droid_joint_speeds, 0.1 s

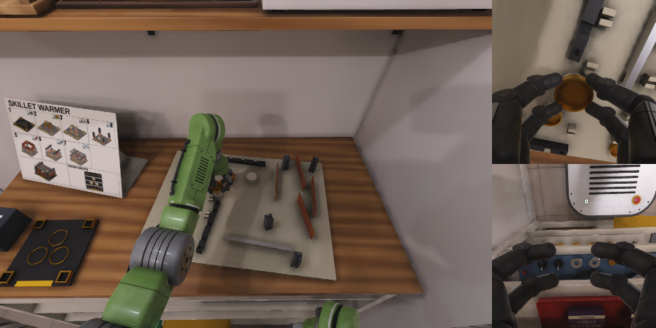R joints -5 -48 6 129 147 105 62, 173 -191 767, 0 0 -100, 0 100 0, 34, tips 19 -25 130, 18 25 131, -18 25 131, -18 -25 130. L joints -11 10 57 43 126 140 52, 573 99 950, 2 0 -100, -8 100 0, 24, tips 19 20 146, 18 -21 146, -18 -21 146, -18 21 146. Torso joints 745. Base. Head 0 49. Camera 110 -1 1590, 66 0 -75, 0 -100 0

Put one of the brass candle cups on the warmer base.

[0.01, 0.00, 0.00, 0.00, 0.00, 0.00, 0.00, 0.73, 0.000, 0.000, 0.000, 0.000, 0.000, 0.000, 0.000, 0.000, 0.000, 0.000, 0.000, 0.000, 0.46, 0.01, -0.05, 0.06, -0.02, -0.01, 0.03, 0.92, 0.000, 0.000, 0.000, 0.000, 0.000, 0.000, 0.000, 0.000, 0.000, 0.000, 0.000, 0.000, 0.000, 0.000, 0.000, 0.00, 0.00, 0.00]
